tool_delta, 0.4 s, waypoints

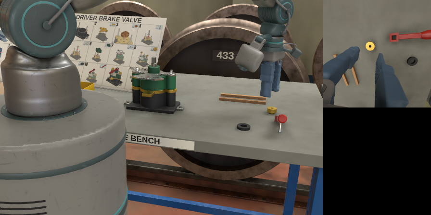R 328 327 1068, 0 100 0, -62 1 -78, 45. Camera 1251, 0 33 94, 100 -1 0

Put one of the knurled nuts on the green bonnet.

R514490527501501502500
